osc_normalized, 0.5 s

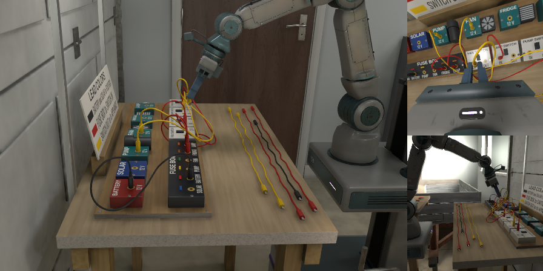R 612 53 941, 45 4 -89, -10 -99 -10, 11. Base. Camera 672 1223 1266, -8 -93 -36, -100 7 3

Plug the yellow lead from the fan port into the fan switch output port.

[0.029, -0.139, -0.425, -0.146, -0.197, 0.147, 1.00, 0.000, 0.000, 0.000]
